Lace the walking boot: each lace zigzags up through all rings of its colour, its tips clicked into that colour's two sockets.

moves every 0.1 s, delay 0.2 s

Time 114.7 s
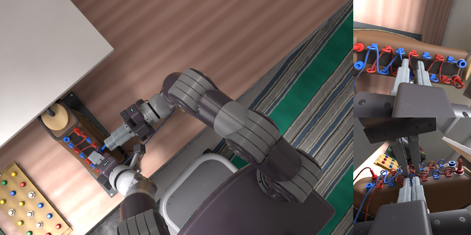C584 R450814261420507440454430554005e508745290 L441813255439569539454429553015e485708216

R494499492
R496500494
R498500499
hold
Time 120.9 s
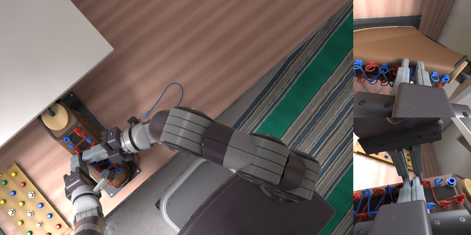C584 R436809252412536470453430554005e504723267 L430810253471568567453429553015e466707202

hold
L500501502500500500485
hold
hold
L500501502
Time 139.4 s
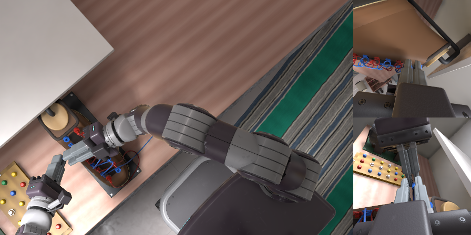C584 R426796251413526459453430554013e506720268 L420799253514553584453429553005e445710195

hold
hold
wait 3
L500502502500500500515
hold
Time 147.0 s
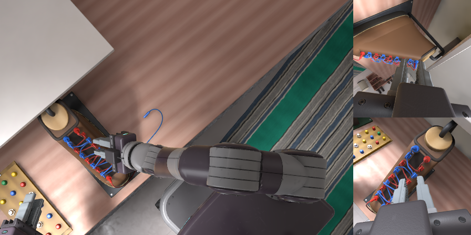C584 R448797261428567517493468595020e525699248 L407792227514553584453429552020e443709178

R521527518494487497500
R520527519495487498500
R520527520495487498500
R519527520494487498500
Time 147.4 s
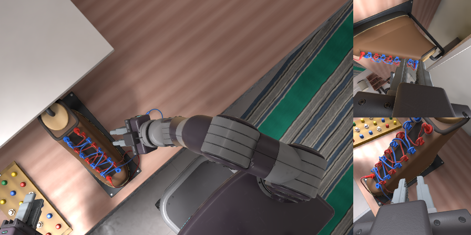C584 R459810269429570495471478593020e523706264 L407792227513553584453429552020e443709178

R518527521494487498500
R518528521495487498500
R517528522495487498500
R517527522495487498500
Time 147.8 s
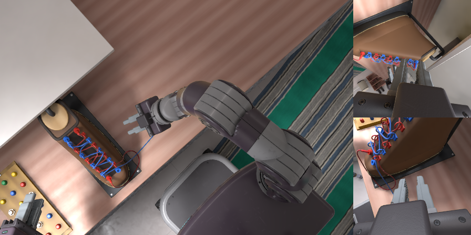C584 R467821277434571476453487587020e522715281 L407792227513553584453429552020e443709178

R516527522495487498500
R516527522495487498500
R513525520495489498500
R510523518496491498500
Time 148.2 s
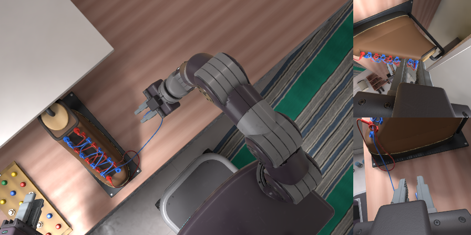C584 R474832286442570458437495578020e523728296 L407792227513553584453429552020e443709178

R506518514497493499500
R504514511498494499500
R502509507
hold
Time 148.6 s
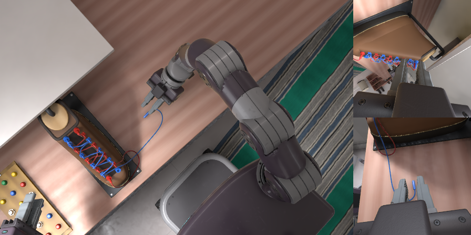C584 R477839291448568448429499570020e523736303 L407792227513553584453429552020e443709178

R500502502500500500500
hold
R499502502
R498509499
R497517495
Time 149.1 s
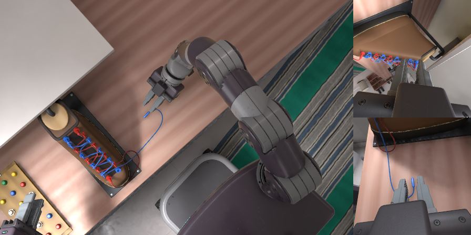C584 R477840292449568447428500569020e523739304 L407792227513553584453429552020e443709178

R496521494500501500500
R496521494
R498514497
R499507500
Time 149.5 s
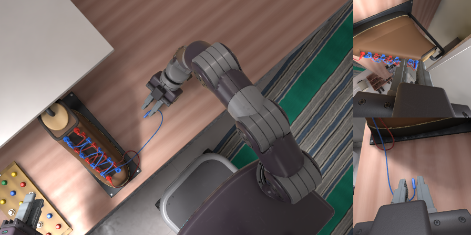C584 R476846290449568448428500570020e521743304 L407792227513553584453429552020e443709178

hold
hold
R498510500
R496518498
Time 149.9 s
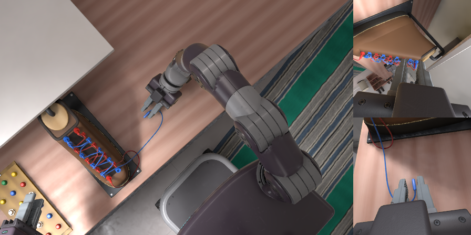C584 R476849289449568448428500570020e520746303 L407792227513553584453429552020e443709178

R497516499
R499509501
R500505502
hold
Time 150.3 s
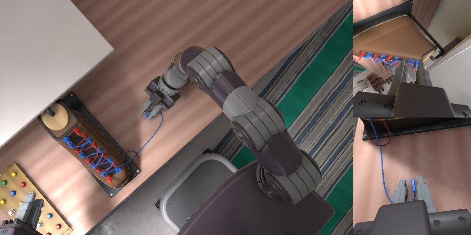C584 R475854288449568448428500570020e519751303 L407792227513553584453429552020e443709178

hold
hold
R500504502500501500480
hold
hold
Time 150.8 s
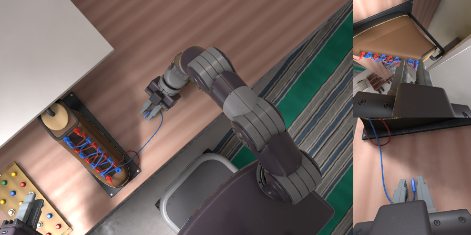C584 R475854288449568448428500570020e519751303 L407792227513553584453429552020e443709178

hold
R498504502500500500500
hold
hold
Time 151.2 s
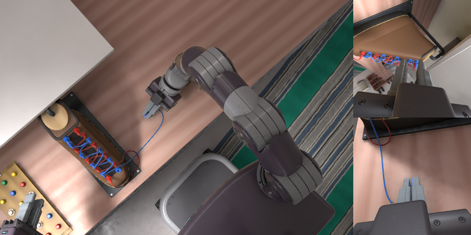C584 R475854288449568448429500570006e519751303 L407792227513553584453429552020e443709178

R498499503497504498500
R497493503492508497500
R497487500488512496500
R497485496485515495500
R496486491483516494500
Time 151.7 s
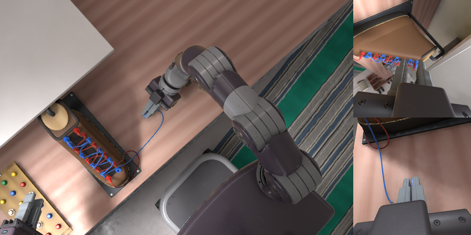C584 R474851288447566447435508575006e520749304 L407792227513553584453429552020e443709178

R494487488482517494500
R493489486481518494500
R494491485481518493500
R494491486482518493500
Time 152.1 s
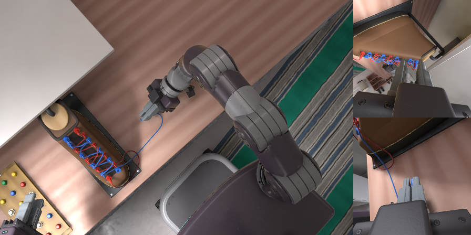C584 R473845284440559446454529584006e520747303 L407792227513553584453429552020e443709178

R494491486482518494500
R495493484482517494500
R494493485482517494500
R494493484482518494500
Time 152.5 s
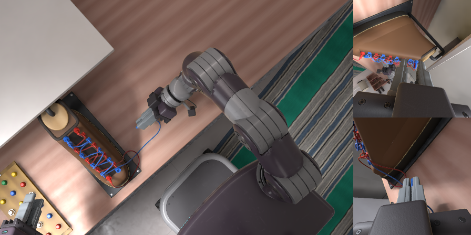C584 R470840276430551449485558580006e518745300 L407792227513553584453429552020e443709178

R495493484482518494500
R496493484482518494500
R496494484481518494500
R495494483481517494500
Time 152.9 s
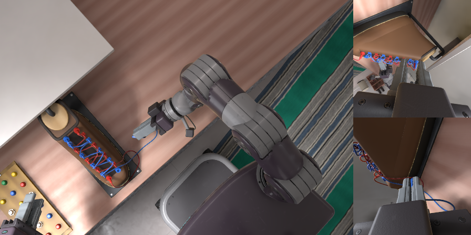C584 R468837269423546456508576565006e515743296 L407792227513553584453429552020e443709178

R495494483482517494500
R495494483482518494500
R496494482482518494500
R496494481482518494500
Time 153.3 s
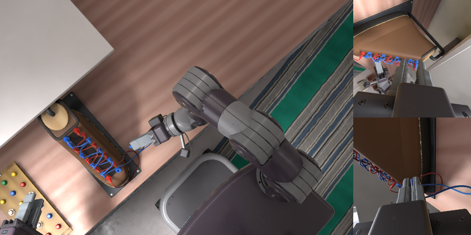C584 R466833261416543467532589533006e508741286 L407792227513553584453429552020e443709178

R496494482482518493500
R496495481482517493500
R495495481482517494500
R495495481482518494500
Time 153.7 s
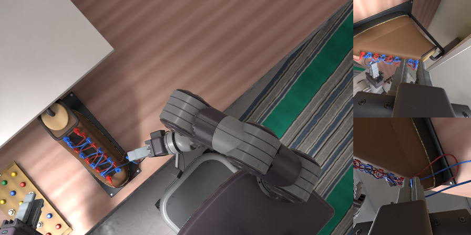C584 R465831253413545477545589503006e503739276 L407792227513553584453429552020e443709178

R495495482482518494500
R494498485484516494500
R493501490487513495500
R494505497490510496500
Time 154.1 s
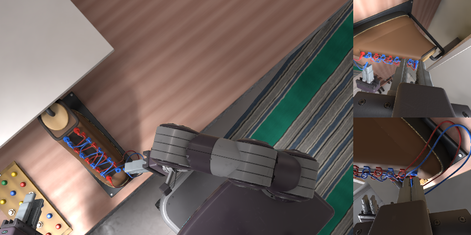C584 R463828244413548488549581467006e498735257 L407792227513553584453429552020e443709178

R496507503493507497500
R498505505496504499500
hold
hold
